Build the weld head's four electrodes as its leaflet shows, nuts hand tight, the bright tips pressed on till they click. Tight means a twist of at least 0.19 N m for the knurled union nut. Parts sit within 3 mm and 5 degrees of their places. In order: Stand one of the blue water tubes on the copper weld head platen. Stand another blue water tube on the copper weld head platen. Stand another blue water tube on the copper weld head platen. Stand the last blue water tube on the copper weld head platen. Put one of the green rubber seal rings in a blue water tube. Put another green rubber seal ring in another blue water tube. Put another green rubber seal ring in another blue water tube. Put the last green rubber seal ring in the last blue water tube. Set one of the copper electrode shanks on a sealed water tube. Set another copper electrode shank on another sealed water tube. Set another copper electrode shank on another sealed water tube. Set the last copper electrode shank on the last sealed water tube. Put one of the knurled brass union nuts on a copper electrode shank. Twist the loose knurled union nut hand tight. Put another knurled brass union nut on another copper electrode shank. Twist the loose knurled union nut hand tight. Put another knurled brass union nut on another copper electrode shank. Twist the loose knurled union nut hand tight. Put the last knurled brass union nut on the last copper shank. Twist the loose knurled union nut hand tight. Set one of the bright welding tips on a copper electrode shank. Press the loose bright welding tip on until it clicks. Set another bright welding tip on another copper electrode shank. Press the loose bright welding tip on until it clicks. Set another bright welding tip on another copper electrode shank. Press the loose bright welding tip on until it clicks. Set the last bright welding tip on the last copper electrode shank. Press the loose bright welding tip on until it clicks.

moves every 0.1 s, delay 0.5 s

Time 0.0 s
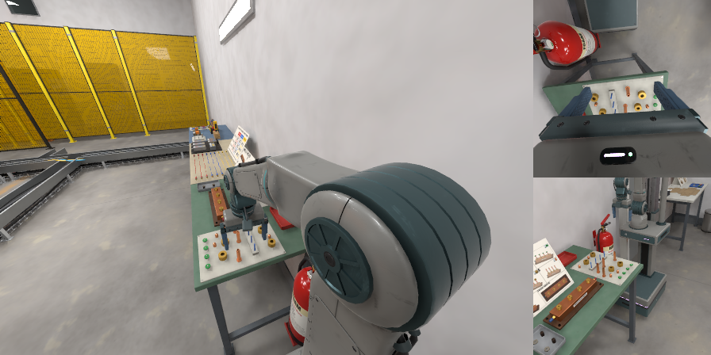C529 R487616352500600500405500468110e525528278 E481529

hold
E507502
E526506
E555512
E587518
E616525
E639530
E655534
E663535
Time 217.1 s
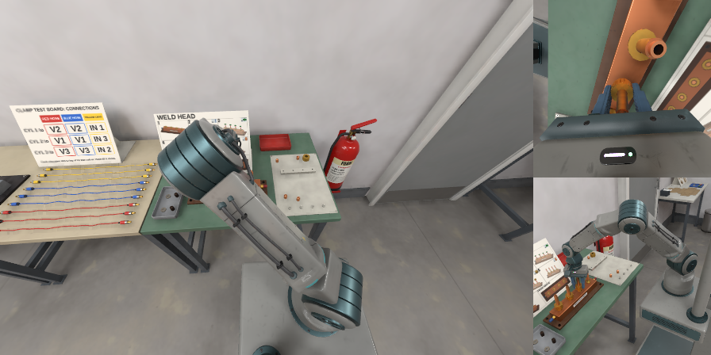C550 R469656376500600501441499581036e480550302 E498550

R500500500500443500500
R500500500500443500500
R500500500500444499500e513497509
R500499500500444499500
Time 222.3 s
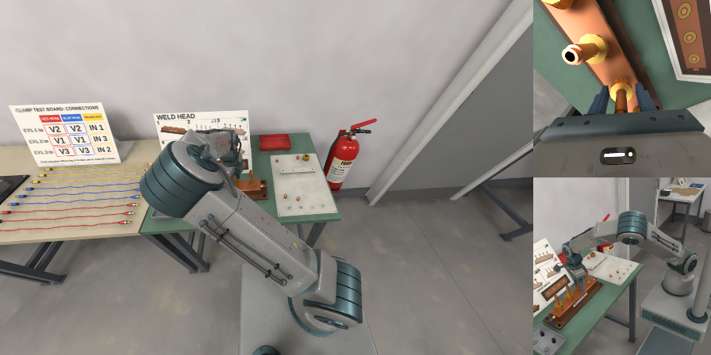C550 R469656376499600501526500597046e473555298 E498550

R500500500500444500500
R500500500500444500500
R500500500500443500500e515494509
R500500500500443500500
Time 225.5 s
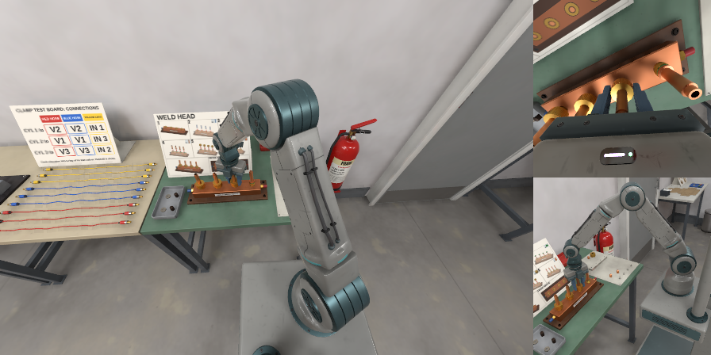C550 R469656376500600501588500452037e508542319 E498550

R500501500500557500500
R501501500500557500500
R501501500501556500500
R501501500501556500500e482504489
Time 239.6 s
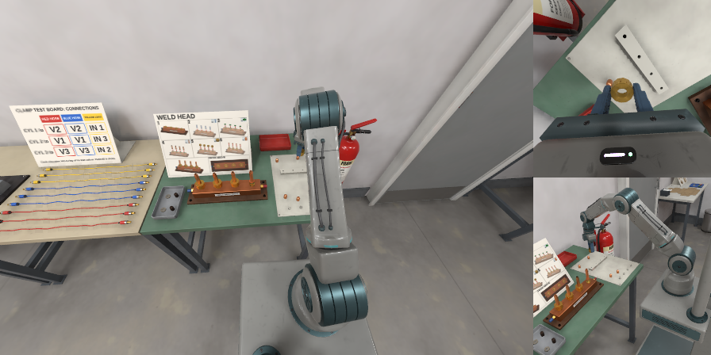C550 R545650418500600501456501410038e532555341 E498550

R459482467499453500500
R459482466500453500500
R459483466500453500500
R458485466500453500500
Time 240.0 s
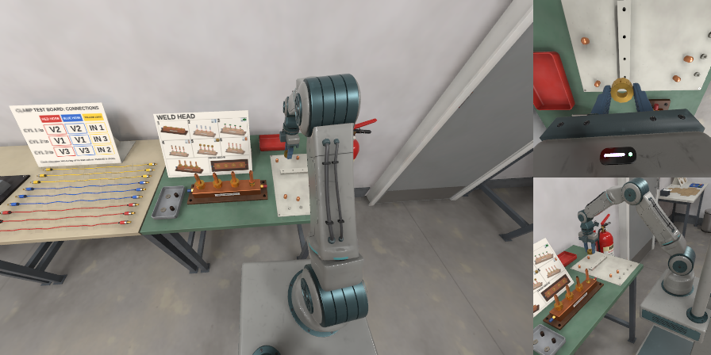C550 R528641405500600501522501402038e530543328 E498550

R459487467500454500500
R464490470500458500500
R469494474499464500500
R479500483499475500500
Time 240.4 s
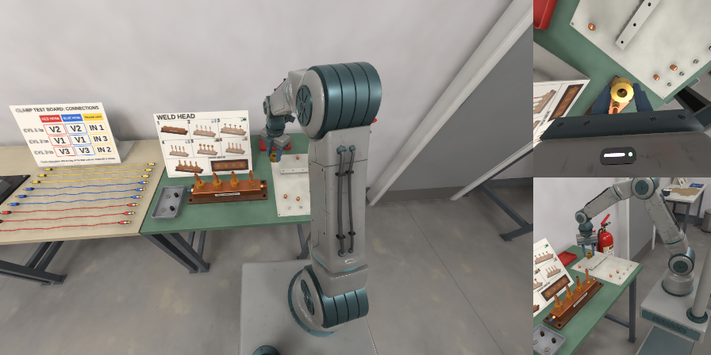C550 R508632389500600501585500447037e529533313 E498550

R488504490500486501500
R495504496500494501500
hold
hold
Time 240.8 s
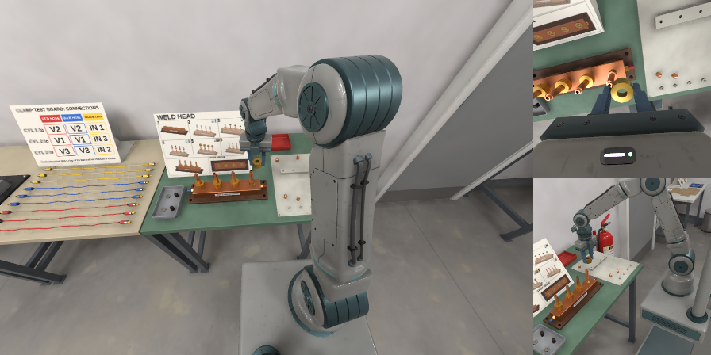C550 R492628376500600501600500506037e528530306 E498550

hold
R499509507
R497518512
R497525510
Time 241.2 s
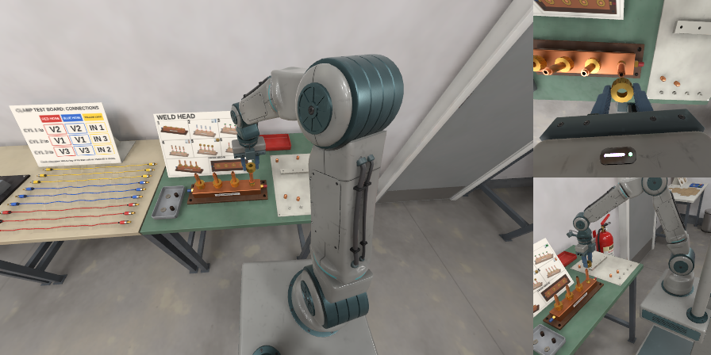C550 R489630373500600501598500520037e528529306 E498550

R499525504
R501522500e493506509
R501517500
R500509499
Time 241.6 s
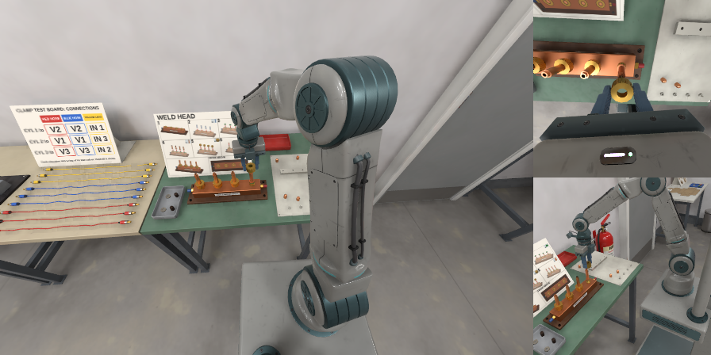C550 R488634376500600500598500519037e527531310 E498550

hold
hold
hold
R500517500
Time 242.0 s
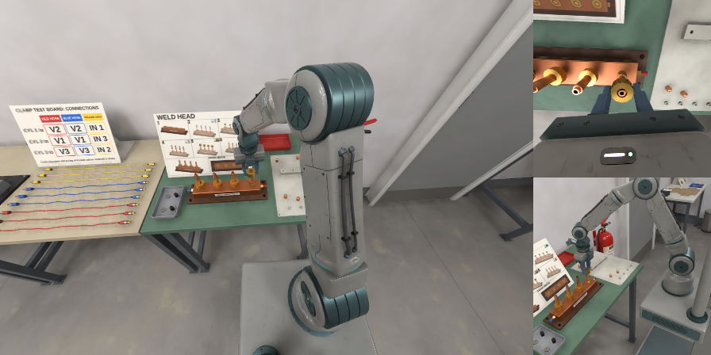C550 R488642377500600500598500519037e525534314 E498550

R500533500
R500530500
R500515500500504500500
R500504500500523500500
R500503500500544500500
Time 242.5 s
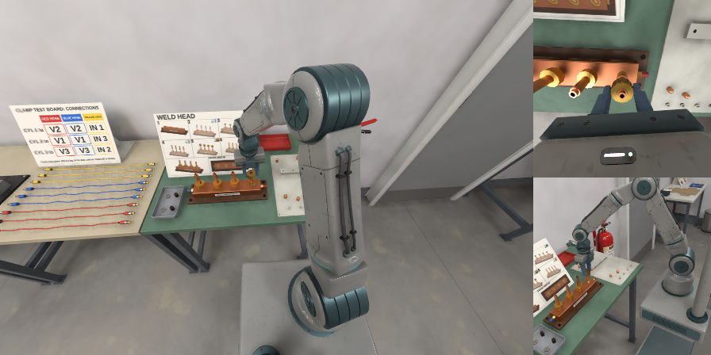C550 R488644377500600501598500519037e524534315 E498550

R500503500500555500500
R500503500500557500500
R500503500500558500500e482501492
R500503500500558500500
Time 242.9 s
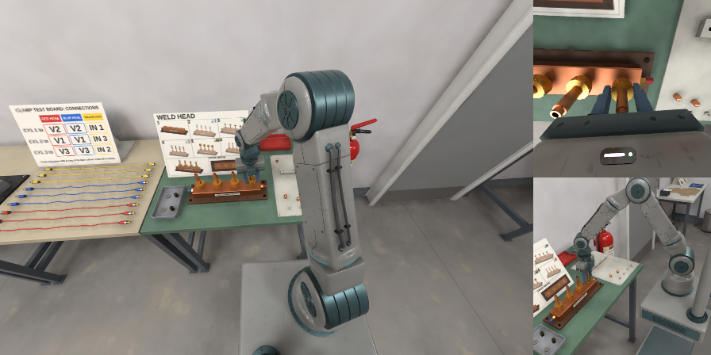C550 R488654377500600501599500517037e522538320 E498550

R500503500500557500500
R500503500500557500500
R500503500500558500500
R501503500500558500500e482503493
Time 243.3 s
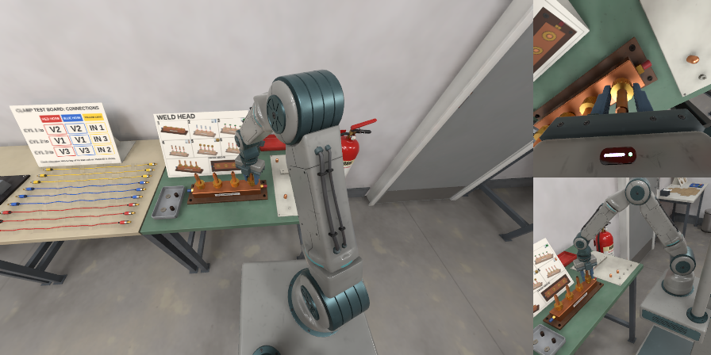C550 R488654377500600500579500439037e515538317 E498550

R501503500500557500500
R501503500500557500500
R501503500500558500500
R501503500500558500500
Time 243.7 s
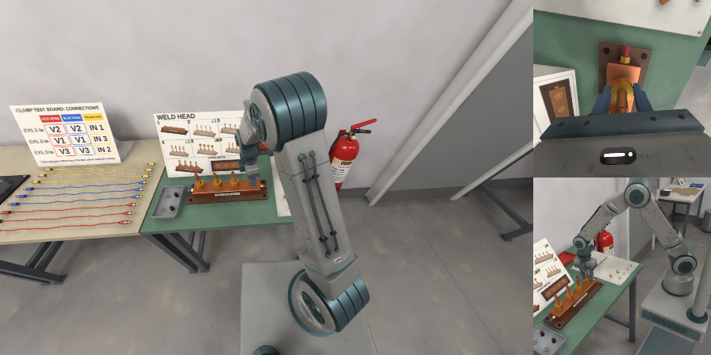C550 R488654377500600500508500400037e509538314 E498550

R501503500500558500500e480506492
R501503499500557500500
R500503499500557500500
R500503499500558500500
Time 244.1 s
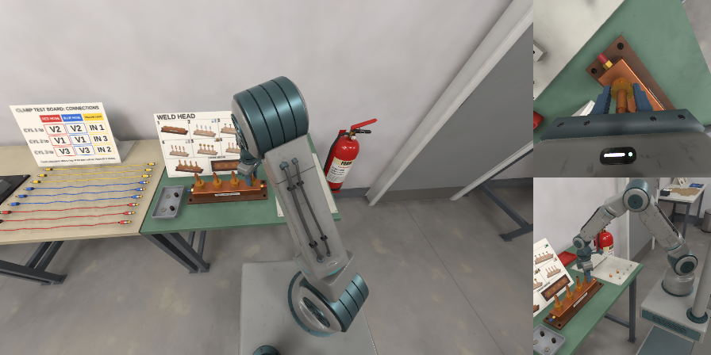C550 R488654377500600500439500420037e504539312 E498550

R501503500500558500500
R501502500500557500500e477511492
R501502500500557500500
R501502500500558500500
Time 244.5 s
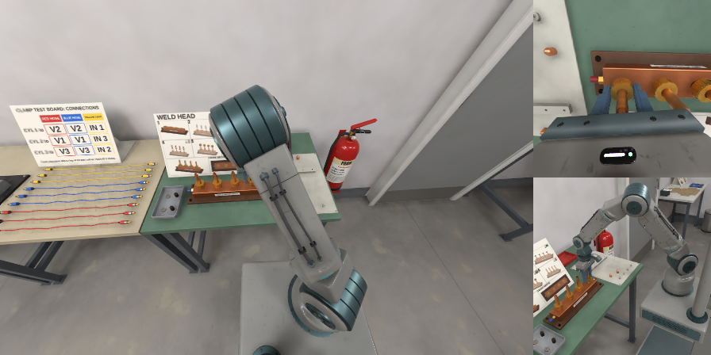C550 R488654377499600501400499492037e497541309 E498550

R501502500500558500500
R500502500500555500500
R500502500500540500500
R500503500500519500510
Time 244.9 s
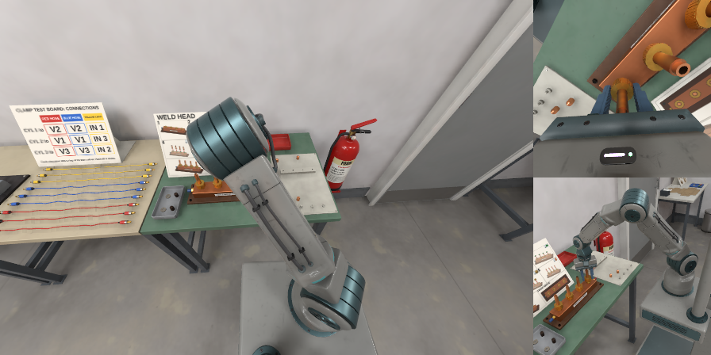C550 R488655377500600500435499576037e486546304 E498550

R500503500500487500509e501500501
R501501500500460500500
R501499500500446500500
R501499500500443500500
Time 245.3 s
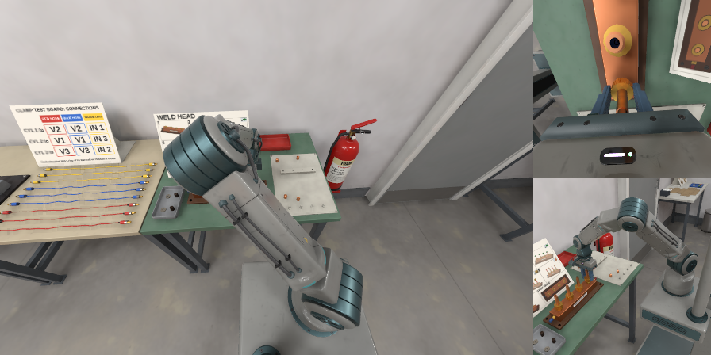C550 R488655377500600500509500600037e479550302 E498550

R499500500500443500500
R499500500500444500500e517491506
R500499500500444500500
R500500500500443500500
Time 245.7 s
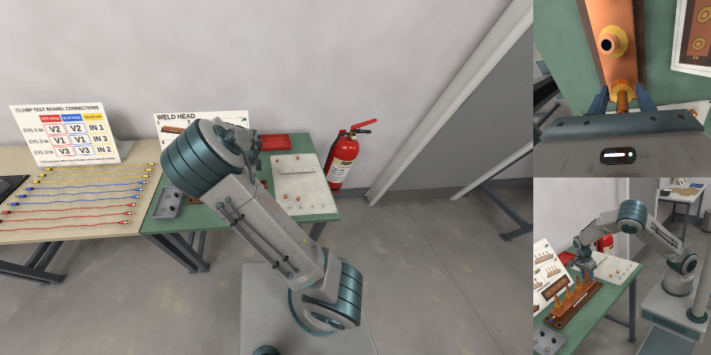C550 R488655377500600500490500599046e481549303 E498550

R501499500500443500500
R500500500500444500500
R500500500500444500500e514495507
R500500500500444499500
